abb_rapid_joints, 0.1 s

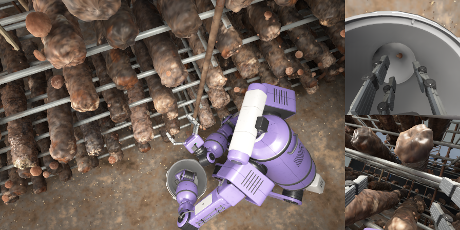R joints 57 8 -57 118 81 88 47, 521 40 810, 86 -35 36, -43 -89 15, 128. L joints 56 58 -75 96 -161 51 -43, 398 237 212, 16 6 -98, 81 -57 10, 45. Torso joints 153. Camera 396 403 2047, 13 -30 -94, -91 -41 1
T_ROB_R: MoveAbsJ [57.0,7.9,-57.0,118.5,81.4,88.0,47.5], vmax, fine, tool0;
T_ROB_R: g_MoveTo 128.0;
T_ROB_L: MoveAbsJ [56.3,58.2,-75.2,96.3,-161.1,51.1,-43.3], vmax, fine, tool0;
T_ROB_L: g_MoveTo 45.4;
Set_torso [152.7];

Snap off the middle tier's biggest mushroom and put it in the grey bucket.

T_ROB_R: MoveAbsJ [57.0,7.8,-57.0,118.5,81.4,88.0,47.4], vmax, fine, tool0;
T_ROB_L: MoveAbsJ [57.3,63.7,-73.7,105.8,-159.1,56.6,-43.0], vmax, fine, tool0;
